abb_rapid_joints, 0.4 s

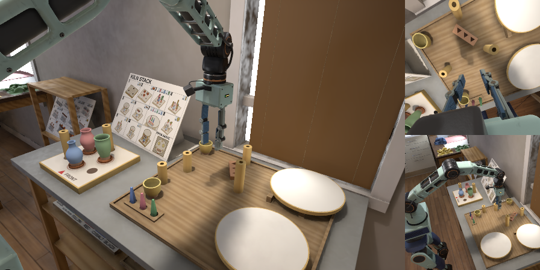R joints 13 54 21 69 -20 61 19, 646 -18 182, -2 0 -100, -16 -99 1, 46. Torso joints 427. Base. Camera 55 -403 539, 73 52 -44, 59 -81 2
MoveAbsJ [13.3,53.9,21.0,69.4,-19.5,61.2,18.8], vmax, fine, tool0;
g_MoveTo 46.1;
Set_torso [427.0];
Set_base [0.0,0.0,0.0];

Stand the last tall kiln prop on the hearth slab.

MoveAbsJ [17.4,61.1,20.0,55.6,-19.3,67.1,9.9], vmax, fine, tool0;
Set_base [-0.1,0.1,0.0];
